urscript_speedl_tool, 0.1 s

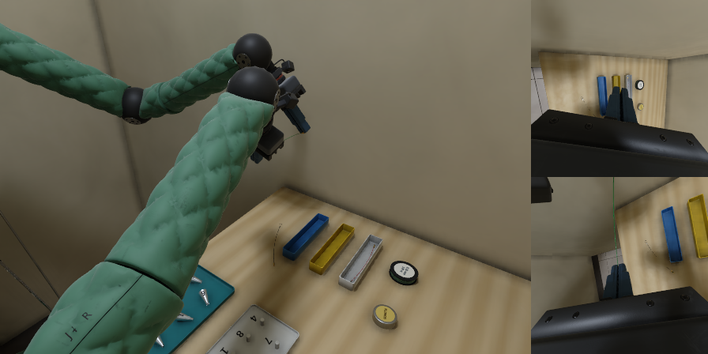R -19 322 651, 0 83 56, 76 36 -54, 1. L 94 292 753, 59 80 -9, 52 -47 -72, 2. Camera 566, 0 50 87, 100 0 0

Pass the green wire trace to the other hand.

speedl(in_tool([0.000, 0.000, 0.000, 0.00, 0.00, 0.00]), a=5) # right
rq_move(255) # right
speedl(in_tool([0.000, 0.000, 0.000, 0.00, 0.00, 0.00]), a=5) # left
rq_move(255) # left
